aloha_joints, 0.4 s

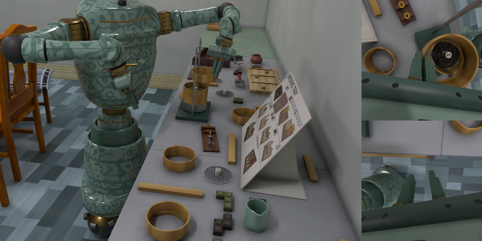R joints 104 61 -91 122 -114 80 -15, 482 -194 150, 22 31 -92, 82 -58 -1, 28. L joints 122 54 -107 108 -91 79 -53, 507 191 193, 6 -37 -93, -98 -17 0, 4. Torso joints 240. Base. Camera 1382 -804 618, -66 61 -44, 66 75 4
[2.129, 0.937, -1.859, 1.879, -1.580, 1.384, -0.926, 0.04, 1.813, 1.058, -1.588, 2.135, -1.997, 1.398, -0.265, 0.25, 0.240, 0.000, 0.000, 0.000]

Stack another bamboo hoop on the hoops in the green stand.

[2.124, 0.943, -1.846, 1.994, -1.612, 1.346, -0.805, 0.00, 1.813, 1.058, -1.588, 2.135, -1.997, 1.397, -0.264, 0.25, 0.240, 0.000, 0.000, 0.000]
